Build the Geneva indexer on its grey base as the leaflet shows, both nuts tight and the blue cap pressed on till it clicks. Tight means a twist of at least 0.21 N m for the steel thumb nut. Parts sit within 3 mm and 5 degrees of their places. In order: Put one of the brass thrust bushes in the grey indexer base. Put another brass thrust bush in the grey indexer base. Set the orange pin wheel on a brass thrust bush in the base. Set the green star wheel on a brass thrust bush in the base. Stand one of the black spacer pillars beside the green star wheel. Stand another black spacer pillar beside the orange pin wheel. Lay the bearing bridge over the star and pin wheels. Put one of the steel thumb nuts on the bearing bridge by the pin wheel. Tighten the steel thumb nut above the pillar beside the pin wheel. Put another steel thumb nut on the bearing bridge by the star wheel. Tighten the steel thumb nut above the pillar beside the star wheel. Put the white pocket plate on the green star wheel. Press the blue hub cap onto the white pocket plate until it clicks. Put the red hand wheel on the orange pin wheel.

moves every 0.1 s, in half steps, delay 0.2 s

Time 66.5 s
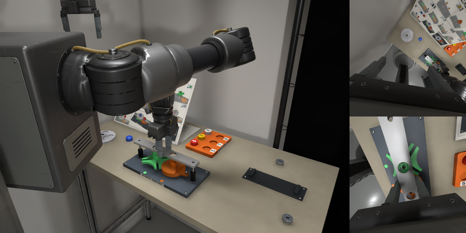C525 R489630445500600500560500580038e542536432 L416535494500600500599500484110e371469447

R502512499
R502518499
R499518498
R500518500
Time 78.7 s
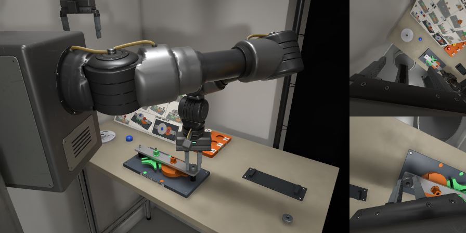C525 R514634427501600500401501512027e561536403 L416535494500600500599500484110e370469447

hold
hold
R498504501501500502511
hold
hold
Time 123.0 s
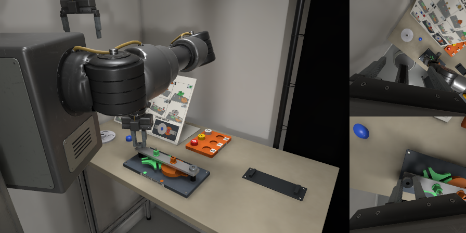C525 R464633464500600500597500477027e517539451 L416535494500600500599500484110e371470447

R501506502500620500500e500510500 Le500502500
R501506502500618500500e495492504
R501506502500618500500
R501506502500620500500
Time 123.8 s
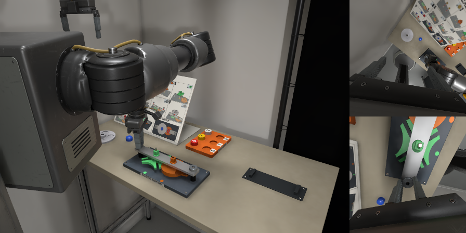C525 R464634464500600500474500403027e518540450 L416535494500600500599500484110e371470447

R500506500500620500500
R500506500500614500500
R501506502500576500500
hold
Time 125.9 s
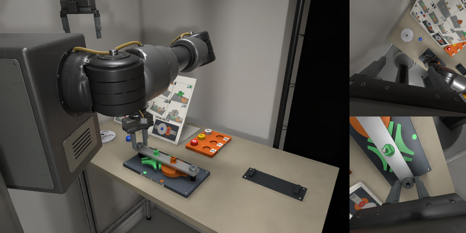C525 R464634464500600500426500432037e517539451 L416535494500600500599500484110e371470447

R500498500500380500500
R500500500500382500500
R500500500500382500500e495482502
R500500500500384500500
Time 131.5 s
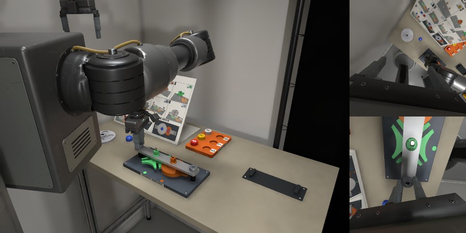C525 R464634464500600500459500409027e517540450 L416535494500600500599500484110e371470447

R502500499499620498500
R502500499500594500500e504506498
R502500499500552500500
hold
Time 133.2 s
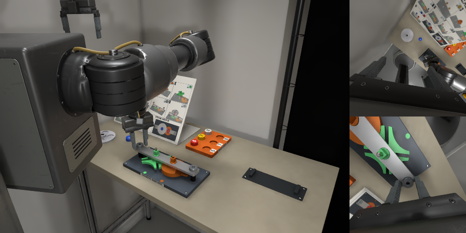C525 R464634464500600500417500445037e517539451 L416535494500600500599500484110e371470447

R500500500500380500500
R500500500500380500500e495482502
R500500500500380500500
R500498500500380500500
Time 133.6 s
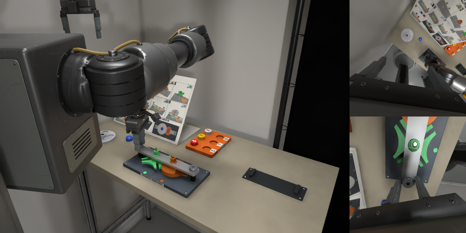C525 R464634464500600500483500401037e516536451 L416535494500600500599500484110e371470447

R499500498500382500500e488484503
R500500500500382500500
R500500500500382500500
R500498500500380500500
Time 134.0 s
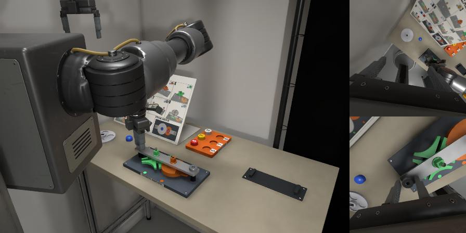C525 R464634464500600500560500420037e514532452 L416535494500600500599500484110e371470447

R500500500500380500500e488480503
R500500500500380500500
R500500500500380500500
R499500498500380500500e498496501
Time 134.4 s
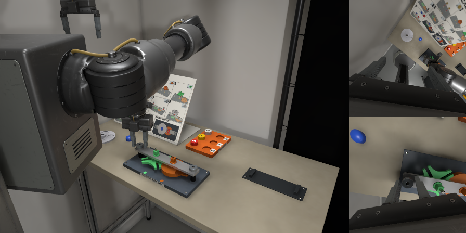C525 R464634464500600500599500488037e512529452 L416535494500600500599500484110e371470447

R500498500500382500500e506502499
R500500500500380500500
R500500500500380500500
R500500500500380500500e504502498
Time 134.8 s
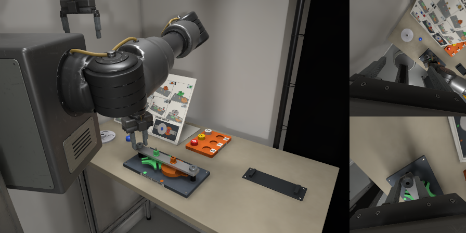C525 R464634464500600500577500564037e511528453 L416535494500600500599500484110e371470447

R500498500500380500500
R500500500498382501500
R500500500498380501500
R500500500500382500500e508506498
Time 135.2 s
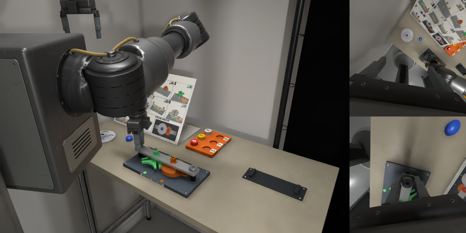C525 R464634464500600500506500600037e511528453 L416535494500600500599500484110e371470447

R500500500500380500500
R499500498500388500500
R500500500500426500500
R500498500500468500500
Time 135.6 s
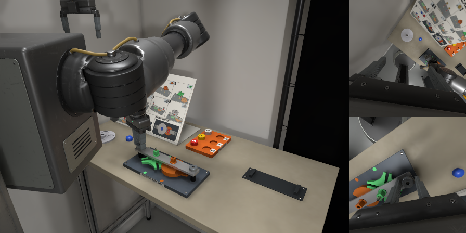C525 R464634464500600500431500573037e512528453 L416535494500600500599500484110e371470447

hold
R500500500500500500463
hold
hold
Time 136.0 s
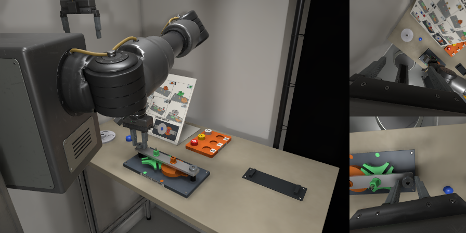C525 R464634464500600500411500546037e511527453 L416535494500600500599500484110e371470447

hold
R500500500500508500500
R500500500500546500500
R500500500500588500500
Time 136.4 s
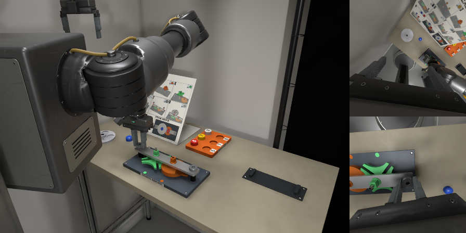C525 R464634464500600500411500546027e511527453 L416535494500600500599500484110e371470447

R500500500500614500500
R500500500500618500500e510512498
R500500500500618500500
R500500500500618500500
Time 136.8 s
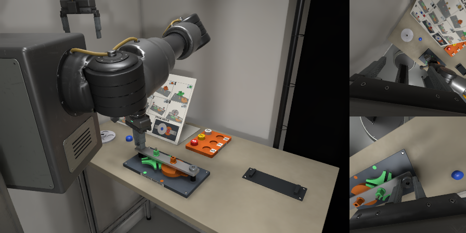C525 R464634464500600500443500582027e512529452 L416535494500600500599500484110e371470447

R500500500500620500500
R500500500500620500500
R500500500500618500500e504510498
R500500500500620500500
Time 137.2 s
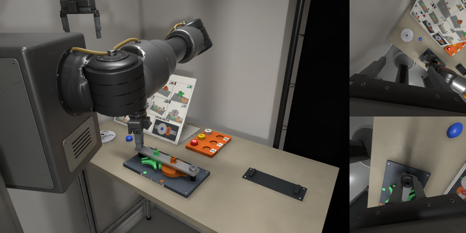C525 R464634464500600500521500598027e514532452 L416535494500600500599500484110e371470447

R500500500500620500500
R501500502500620500500
R501500502500620500500
R501500502500618500500
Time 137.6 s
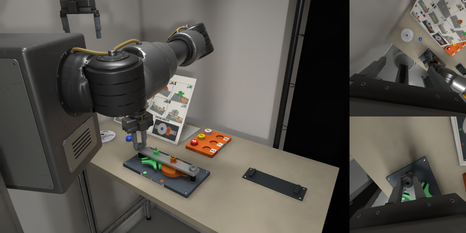C525 R464634464500600500585500553027e516535451 L416535494500600500599500484110e371470447

R501500502500620500500e504512500
R501500502500622500500 Le500496496
R501500502500622500500
R501500502500618500500e501500502
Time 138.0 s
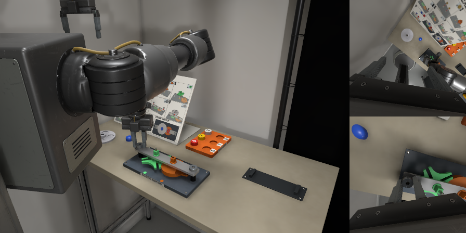C525 R464634464500600500597500475027e517539451 L416535494500600500599500484110e371470447

R501500502500618500500e495488502 Le498500501
R503500501499618498500
R503500501499620498500
R503500501499620498500e502506499
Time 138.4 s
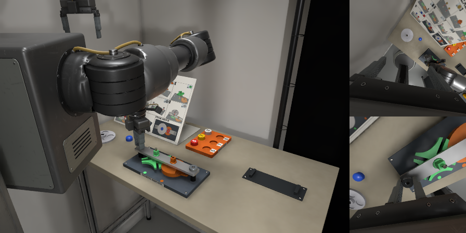C525 R464634464499600500548500412027e517539451 L416534494500600500599500484110e371470447

R503500501500620500500e497490503
R503500501500620500500
R502500499500618500500e499502503
R502500499499618498500
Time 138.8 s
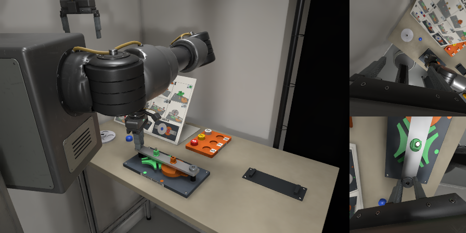C525 R464634464500600500469500405027e517540451 L416535494500600500599500484110e371470447

R502500499500618500500
R502500499500614500500e502512499
R502500499500574500500
R502500499500532500500
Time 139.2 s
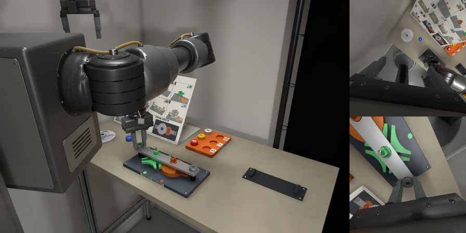C525 R464634464500600500410500457027e518541450 L416535494500600500599500484110e371470447

hold
hold
hold
R502500499500500500510
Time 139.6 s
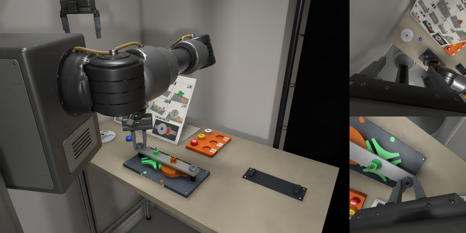C525 R464634464500600500401500489027e518542450 L416535494500600500599500484110e371470447

hold
hold
hold
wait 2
R497500499500476500500
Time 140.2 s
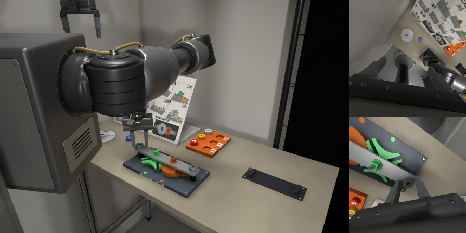C525 R464634464500600500401500489037e518542450 L416535494500600500599500484110e371470447

R498500501500432500500
R500500500500398500500
R500500500500382500500e493480503
R499500498500380500500
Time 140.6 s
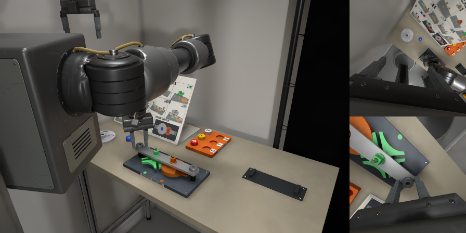C525 R464634464500600500407500462037e518542450 L416535494500600500599500484110e371470447

R500498500500380500500
R500498500500382500500
R500500500500380500500
R500500500500380500500e493484503
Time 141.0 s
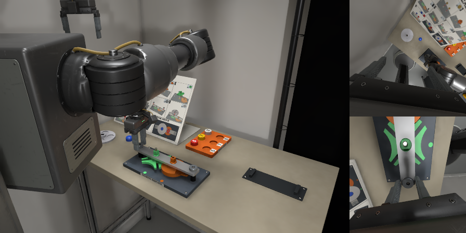C525 R464634464500600500463500407037e517538451 L416535494500600500599500484110e371470447

R500500500500382500500
R498498501500382500500
R499500498500380500500e493480503
R500500500502380499500
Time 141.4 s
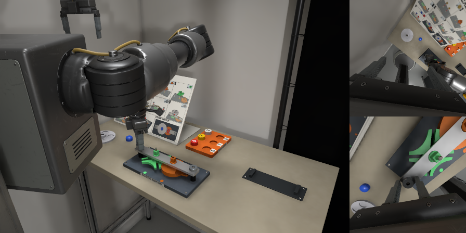C525 R464634464500600500542500409037e516536451 L416535494500600500599500484110e371470446

R500500500502380499500
R500500500500382500500
R500498500500380500500e490482502
R500498500500382500500
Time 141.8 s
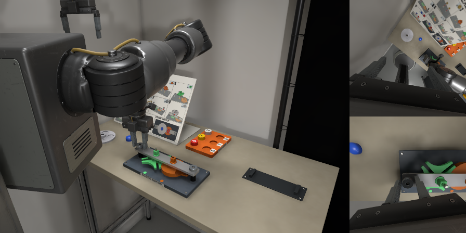C525 R464634464500600500595500469037e514533452 L416535494500600500599500484110e371470447

R499500498500382500500
R500500500500382500500e490482502
R500500500500382500500
R500498500500380500500e500496500
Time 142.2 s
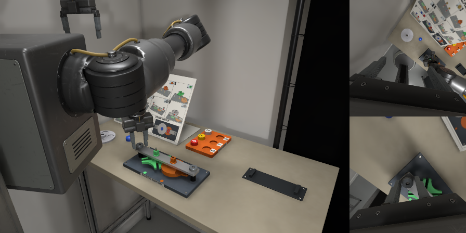C525 R464634464500600500588500547037e512529452 L416535494500600500599500484110e371470447

R500500500500380500500
R500500500500382500500
R500500500500380500500e500498500
R499498498500380500500e504508498
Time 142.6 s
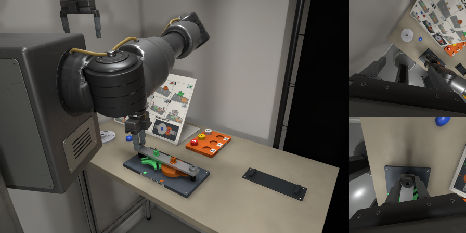C525 R464634464500600501527499596037e512528453 L416535494500600500599500484110e371470447

R500500500500382500500
R500500500500382500500
R500500500500380500500
R499500498499404498500
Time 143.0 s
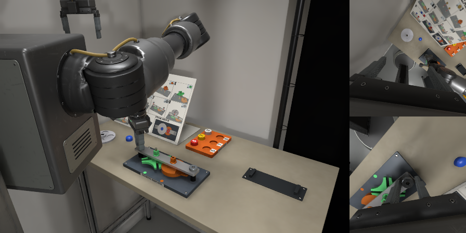C525 R464634464500600501449499586037e512528452 L416535494500600500599500484110e371470447

R500500500499448498500
hold
hold
R500500500500502500463
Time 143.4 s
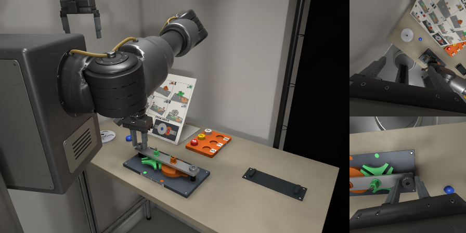C525 R464634464500600500412500547037e510526453 L416535494500600500599500484110e371470447

hold
hold
hold
hold
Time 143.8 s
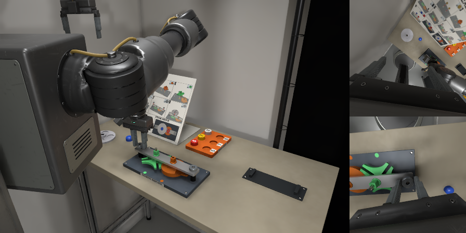C525 R464634464500600500412500547028e510526453 L416535494500600500599500484110e371470447

hold
R499500498500524500500
R499500498500566500500
R499500498500602500500e508512498
R499500498500618500500
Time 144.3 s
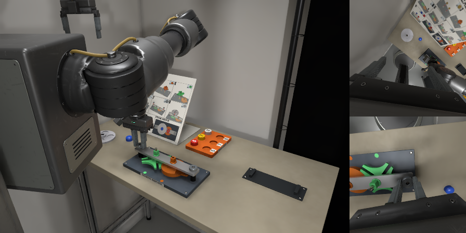C525 R464634464500600500414500551027e510526453 L416535494500600500599500484110e371470447

R500500500500620500500
R500500500500618500500
R500500500500618500500e512516497
R498500501500620500500
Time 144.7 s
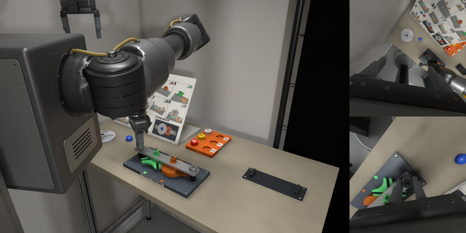C525 R464634464500600500472500596027e512529452 L416535494500600500599500484110e371470447

R498500501500618500500
R498500501500620500500e510512498
R498500501502620499500
R499500503502620499500
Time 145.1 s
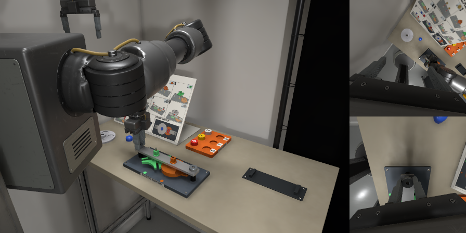C525 R464634464500600500549500587027e514533452 L416535494500600500599500484110e371470447

R499500503502620499500
R501500502500620500500e509514496
R501500502500620500500
R501500502502620499500
